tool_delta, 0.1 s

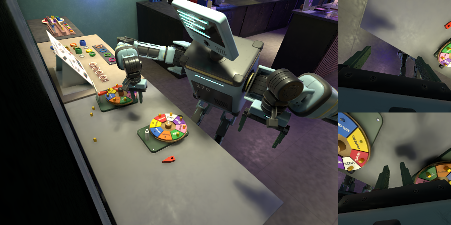R -139 609 794, 6 100 2, -99 6 13, 26. L 330 475 442, 0 100 0, -80 0 60, 110. Base. Camera 740, 3 65 76, 100 -5 0

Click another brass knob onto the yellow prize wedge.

R496542487501498518500 L500500500
